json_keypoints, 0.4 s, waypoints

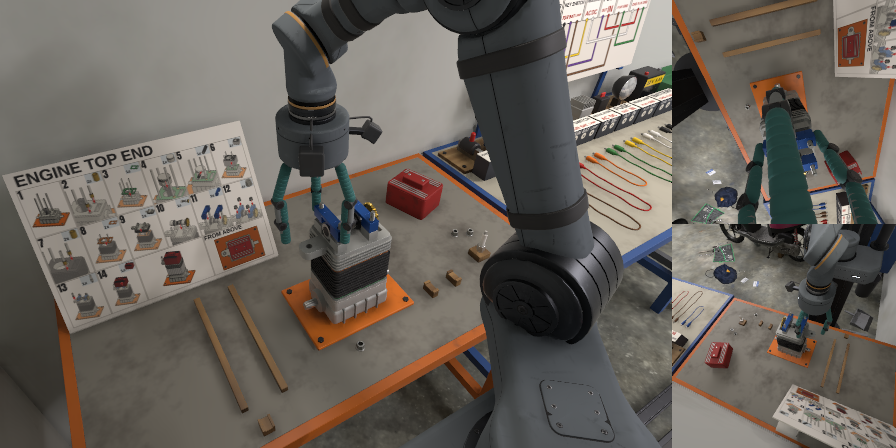R 516 -8 222, 0 -1 -100, 86 51 -1, 92. Base. Camera 36 242 684, 65 -39 -65, -50 -87 2
{"arm": {"points": [516.6, -6.5, 342.0, 467.8, -36.5, 222.5, 564.6, 20.7, 221.5]}, "base": [0.0, 0.0, 0.000]}

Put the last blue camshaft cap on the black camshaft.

{"arm": {"points": [516.5, -6.5, 332.5, 471.7, -34.3, 212.9, 560.6, 18.3, 212.0]}, "base": [0.0, -0.1, 0.000]}
